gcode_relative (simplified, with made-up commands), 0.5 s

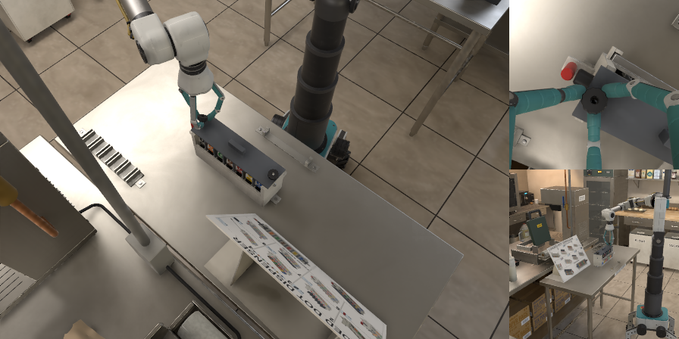R 449 -196 134, 0 -1 -100, 27 96 -1, 18, tips 0 -17 199, 15 7 199, -11 6 198. Base. Camera 964 184 998, -44 -19 -88, -42 91 1

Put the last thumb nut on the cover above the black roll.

G91 G1 X-0.3 Y0.8 Z0.2 A0.1 B-0.3 C-0.4 S2.7
M100 (thumb) -0.5 -1.0 0.2
